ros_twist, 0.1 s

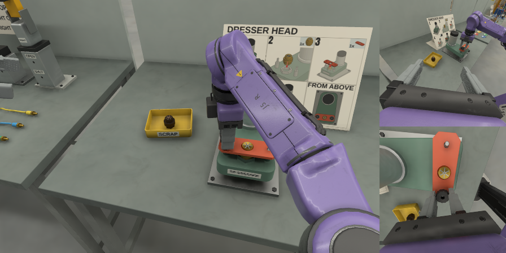R 478 -365 982, 0 0 -100, -99 -15 0, 30. L 426 70 1171, 48 -79 -38, -87 -50 -5, 94. Base. Camera 68 -367 1391, 73 16 -67, 15 -99 -7

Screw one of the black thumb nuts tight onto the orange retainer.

right_twist: {linear: {x: 0.000, y: 0.000, z: 0.000}, angular: {x: 0.00, y: 0.00, z: -2.25}}
right_gripper: {position: 0.026}
left_twist: {linear: {x: 0.000, y: 0.000, z: 0.000}, angular: {x: 0.00, y: 0.00, z: 0.00}}
left_gripper: {position: 0.094}
cmd_vel: {linear: {x: 0.000, y: 0.000}, angular: {z: 0.00}}
